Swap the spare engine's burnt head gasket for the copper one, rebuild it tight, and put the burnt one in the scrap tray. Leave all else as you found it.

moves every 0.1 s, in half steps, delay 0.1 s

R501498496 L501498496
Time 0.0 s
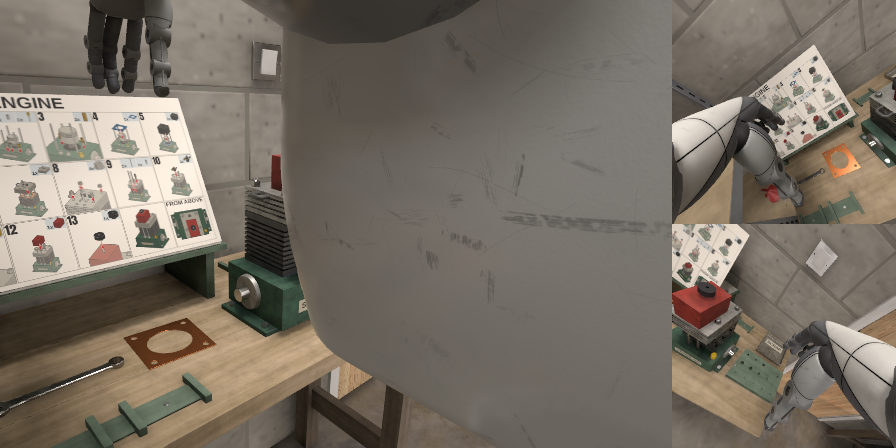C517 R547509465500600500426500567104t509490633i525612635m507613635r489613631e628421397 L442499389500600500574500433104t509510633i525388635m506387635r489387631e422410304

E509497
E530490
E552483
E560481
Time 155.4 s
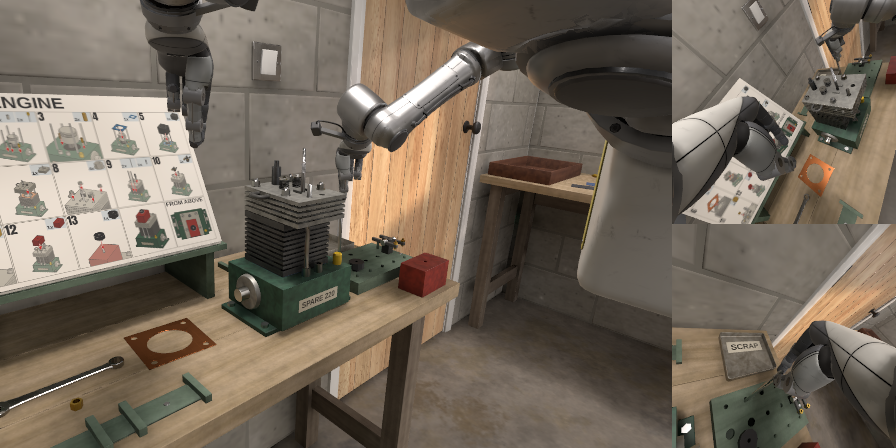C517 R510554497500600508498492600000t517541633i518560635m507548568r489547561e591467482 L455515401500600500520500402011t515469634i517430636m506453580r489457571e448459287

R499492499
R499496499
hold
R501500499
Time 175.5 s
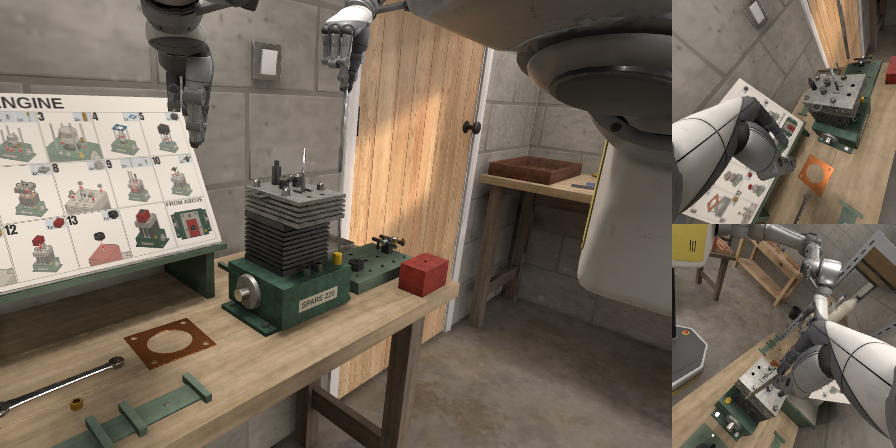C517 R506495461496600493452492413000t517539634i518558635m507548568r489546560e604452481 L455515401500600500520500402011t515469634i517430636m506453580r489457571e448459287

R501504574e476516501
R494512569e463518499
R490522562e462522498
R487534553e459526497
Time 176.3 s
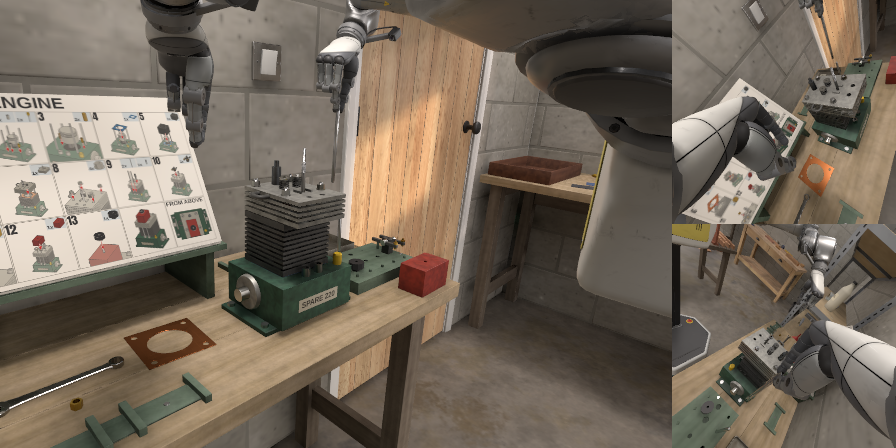C517 R503507487497600492452492413000t517539634i518558635m507548568r489546560e594461481 L455515401500600500520500402011t515469634i517430636m506453580r489457571e448459287

R497576511
R500578506
R501580501
R501582499e490542501
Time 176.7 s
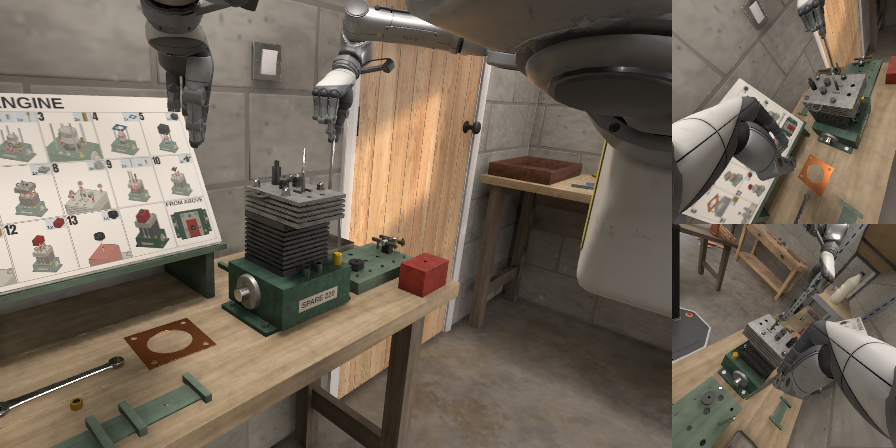C517 R502524489496600493452492413000t517539634i518558635m507548568r489546560e592469482 L455515401500600500520500402011t515469634i517430636m506453580r489457571e448459287

R503578497e487538501
R503574497e489540500
R503568497e486538500
R501560499
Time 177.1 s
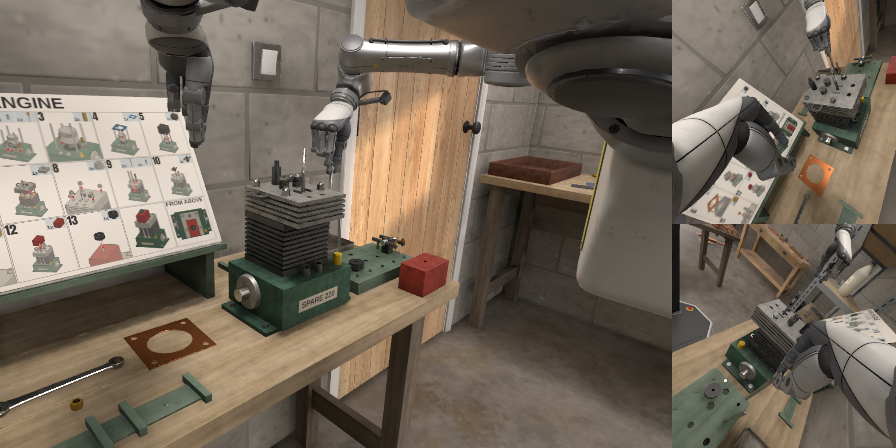C517 R502541489496600493452492413000t517539634i518558635m507548568r489546560e591478483 L455515401500600500520500402011t515469634i517430636m506453580r489457571e448459287

R501548499
R503540497
R503526497
R501518499
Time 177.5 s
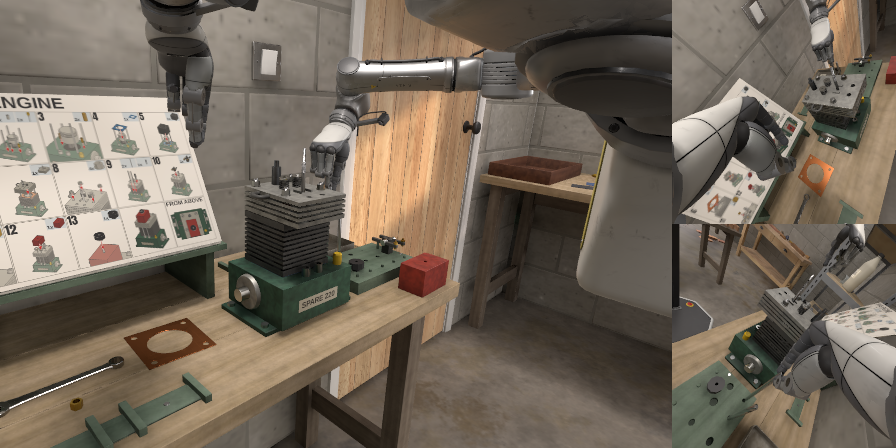C517 R502551489496600493452492413000t517539634i518558635m507548568r489546560e590484483 L455515401500600500520500402011t515469634i517430636m506453580r489457571e448459287

hold
R501500499
hold
hold
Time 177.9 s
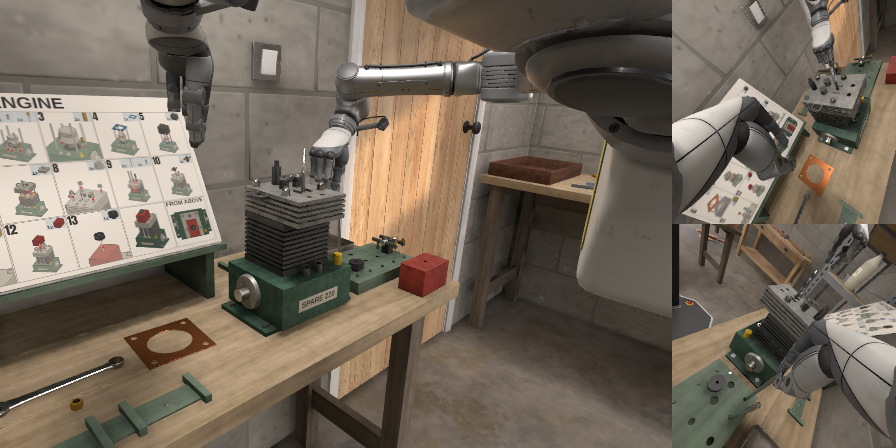C517 R501553489496600493452492413000t517539634i518558635m507548568r489546560e590485483 L455515401500600500520500402011t515469634i517430636m506453580r489457571e448459287

hold
hold
hold
R503500497
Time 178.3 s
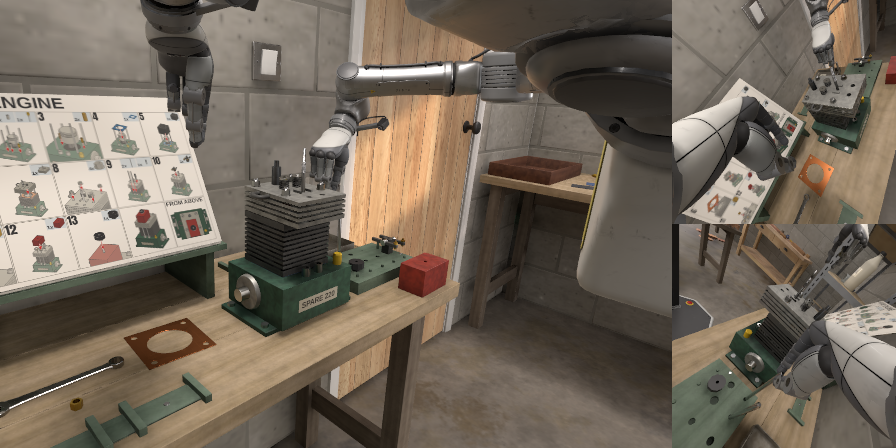C517 R501553489496600493452492413000t517539634i518558635m507548568r489546560e590485483 L455515401500600500520500402011t515469634i517430636m506453580r489457571e448459287

R502500496
R502500496
R502500496t502511497i502492497
R501502499
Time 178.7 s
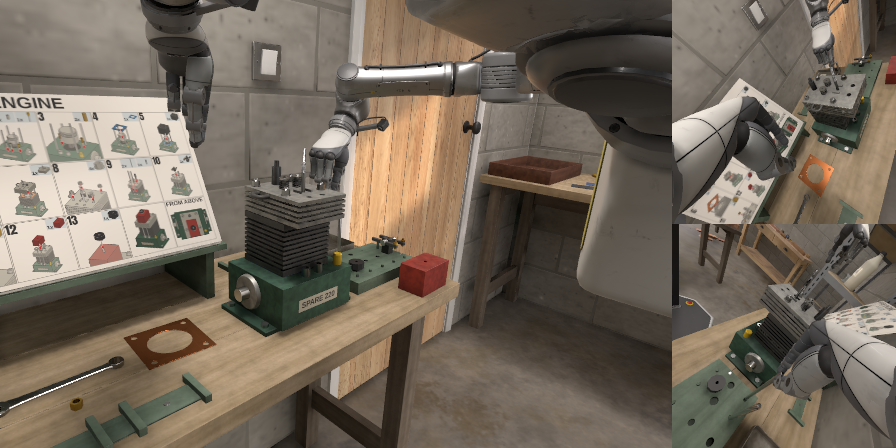C517 R501553489496600493452492413000t517539634i518558635m507548568r489546560e590486483 L455515401500600500520500402011t515469634i517430636m506453580r489457571e448459287

R501504499
hold
R504502499
hold
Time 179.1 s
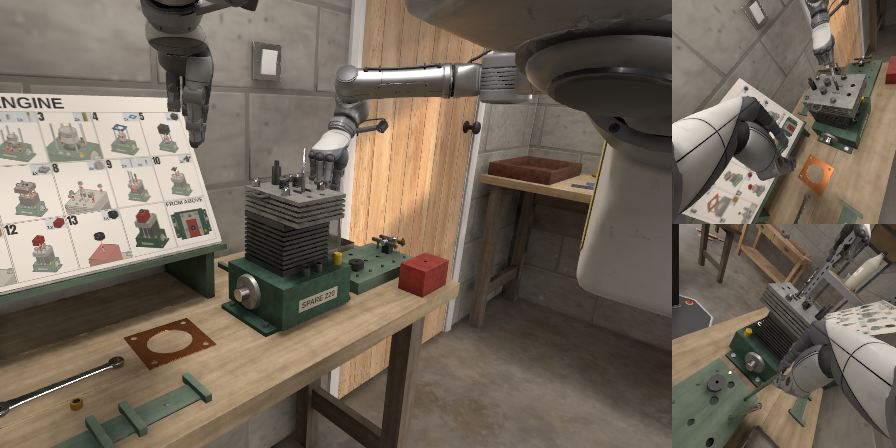C517 R501554489496600493452492413000t517540634i519559635m507548568r489546560e590486483 L455515401500600500520500402011t515469634i517430636m506453580r489457571e448459287

hold
hold
R501500499
hold
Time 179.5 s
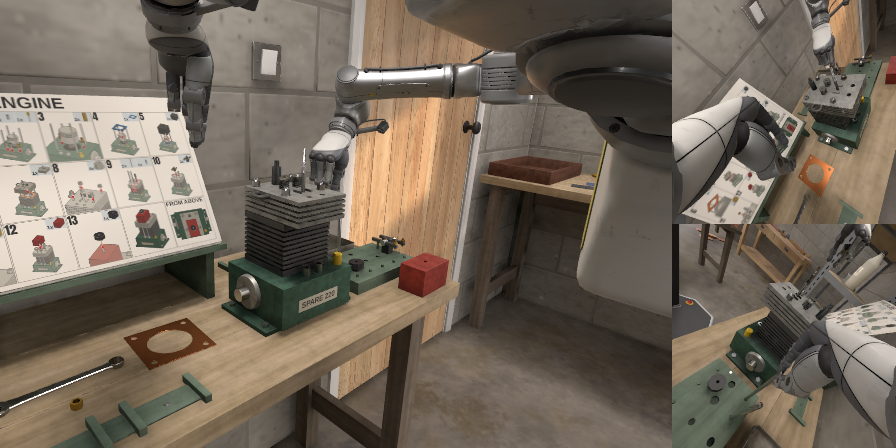C517 R501555489496600493452492413000t517540634i519559635m507548568r489546560e590486483 L455515401500600500520500402011t515469634i517430636m506453580r489457571e448459287

hold
hold
hold
R503500497
hold
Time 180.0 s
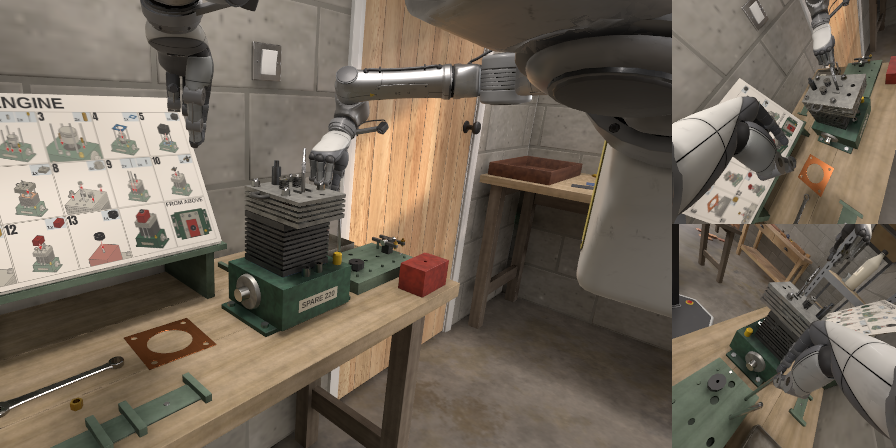C517 R501555489496600493452492413000t517540634i519559635m507548568r489546560e590487483 L455515401500600500520500402011t515469634i517430636m506453580r489457571e448459287

R501500499
hold
hold
hold
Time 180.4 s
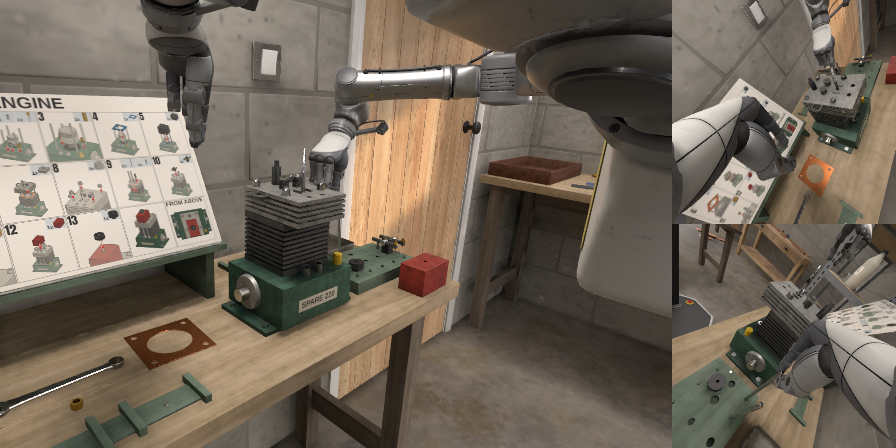C517 R501555489496600493452492413000t517540634i519559635m507548568r489546560e590487482 L455515401500600500520500402011t515469634i517430636m506453580r489457571e448459287

R503504497
R503510497
R503514497
R501514499
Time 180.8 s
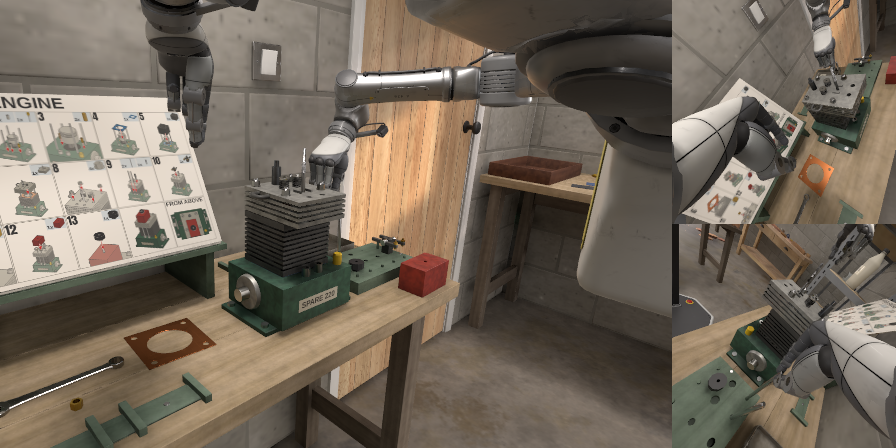C517 R501557489496600493452492413000t517540634i519559635m507548568r489546560e590488482 L455515401500600500520500402011t515469634i517430636m506453580r489457571e448459287

R503514497
R503512497
R503506497t503509497i501490496
hold
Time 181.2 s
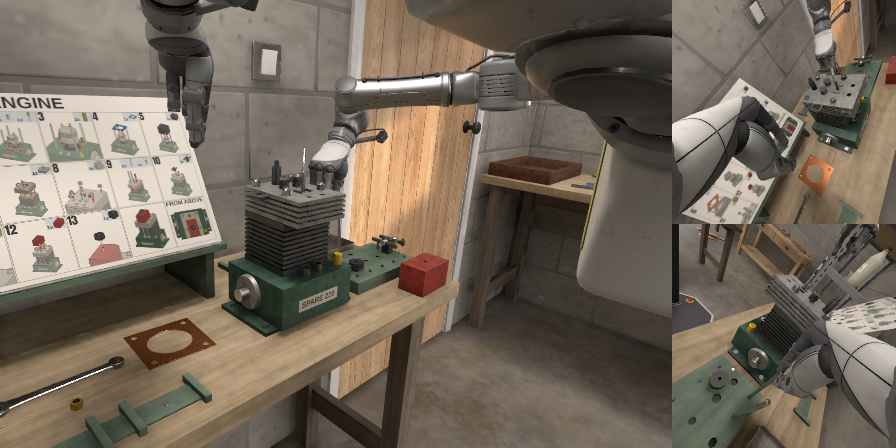C517 R501560488496600493452492413000t517540634i519559635m507548568r489546560e589490482 L455515401500600500520500402011t515469634i517430636m506453580r489457571e448459287

Rt503509497
Rt503510497
Rt502507498i500493498
Rt501502499i500498499
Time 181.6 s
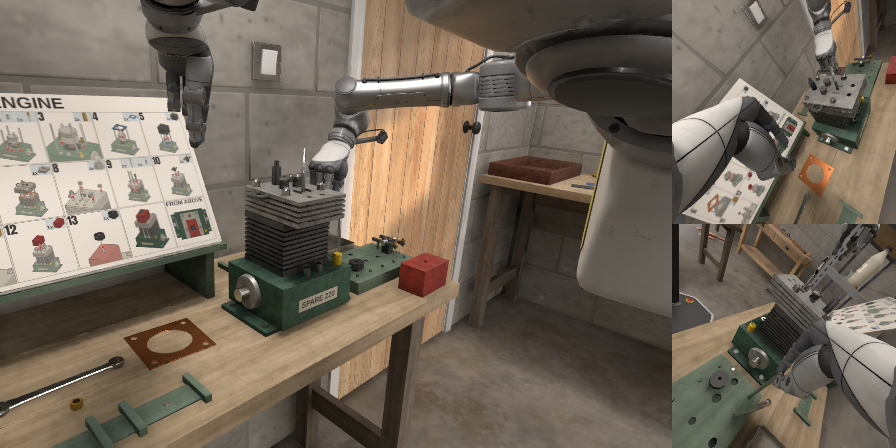C517 R501560488496600493452492413000t517540634i518559635m507548568r489546560e589490482 L455515401500600500520500402011t515469634i517430636m506453580r489457571e448459287

Rt500499500i501500500
Ri501500500
Ri500501500
Rt500499500
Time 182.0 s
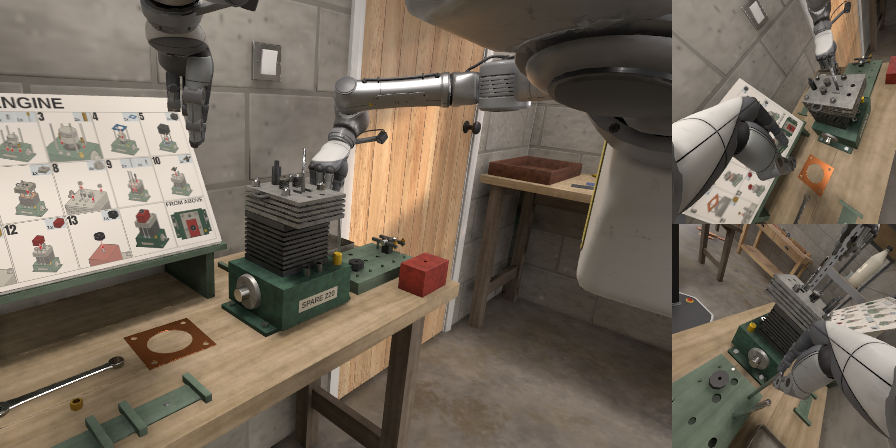C517 R501560488496600493452492413000t517538634i518561636m507548568r489546560e589490482 L455515401500600500520500402011t515469634i517430636m506453580r489457571e448459287

Rt500497500i500503500
Rt499493500i499508500m500499503r500499503
Rt499491500i499510500m500500505r500499506
Rt499494500i498508500m500497506r500499506
Rm500499507r500499506
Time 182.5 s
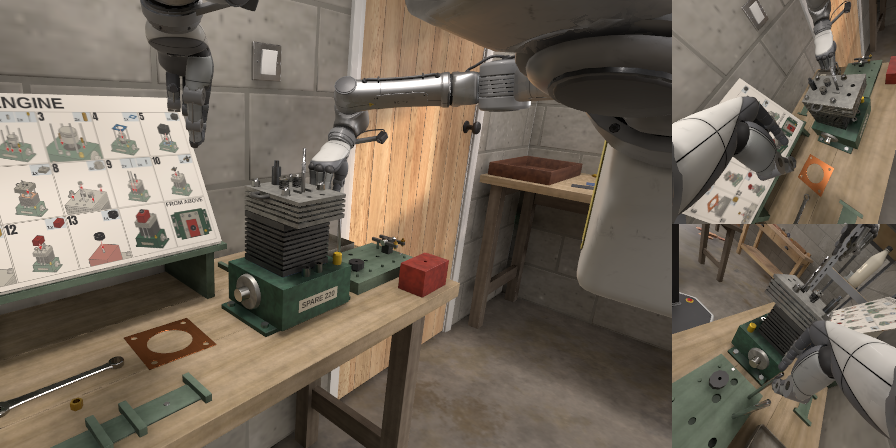C517 R501560488496600493452492413010t515532634i518568635m507548571r489545564e589490482 L455515401500600500520500402011t515469634i517430636m506453580r489457571e448459287

Rm500500506r500499505
hold
Rm500500502
R501498499500502500500m500500502
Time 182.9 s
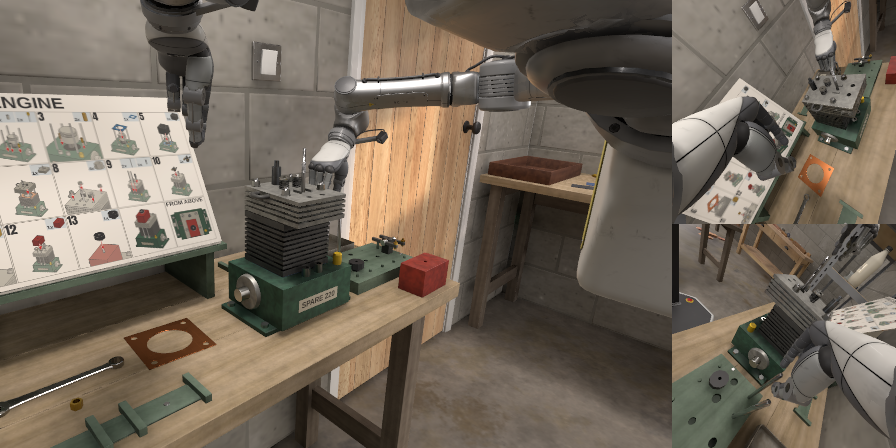C517 R501560488496600493452492413014t515529634i516573636m507547578r489544571e589490482 L455515401500600500520500402011t515469634i517430636m506453580r489457571e448459287

hold
R503496497500498500500
R503480497e492490497
R501462499e493478498
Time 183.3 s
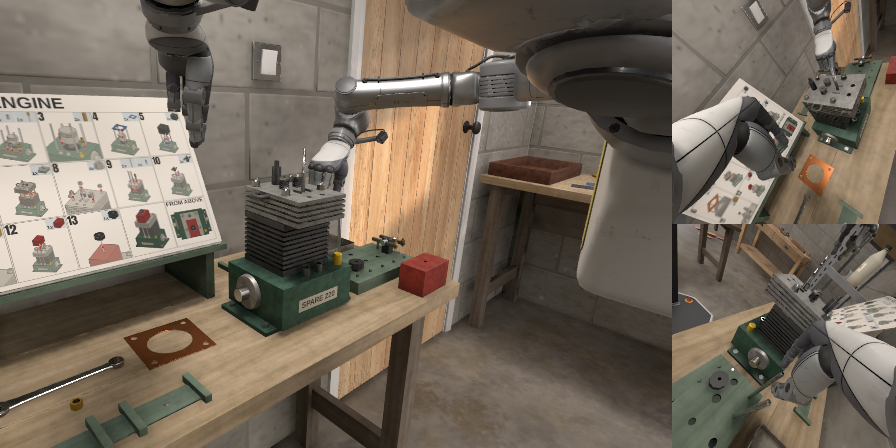C517 R501560488496600493452492413014t515529634i516573636m507547580r489544571e589490482 L455515401500600500520500402011t515469634i517430636m506453580r489457571e448459287

R501444499e501470501
R503432497500502500500t500501500i500498500e501466501
R506426492500508500500t500504500i500496500e515462505
R507428487501516499500t500504499i500495499m499500499e528460506
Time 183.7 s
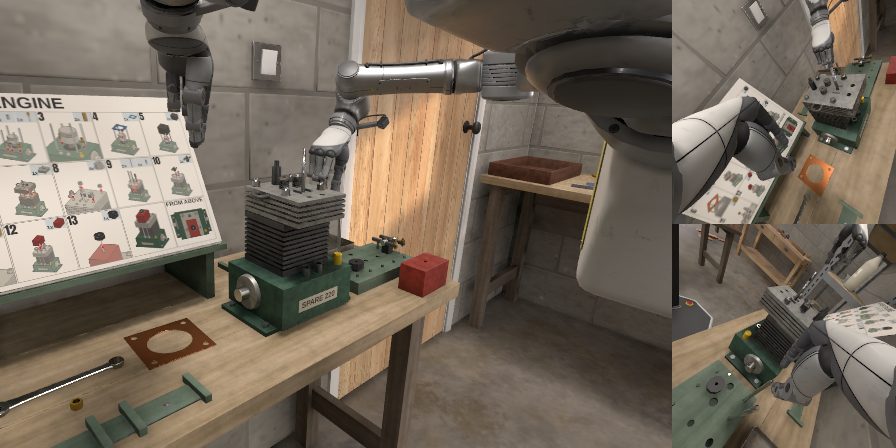C517 R501550488496600493452492413014t515529634i516572636m507547580r489544571e591483483 L455515401500600500520500402011t515469634i517430636m506453580r489457571e448459287

R509444483501526499500t500500501i500498500m499500500e535458508
R509458480501534499500t500499500
R510464479501538499500t500503499i501496499m500501500
R510464479500538497500t500501500i500499500
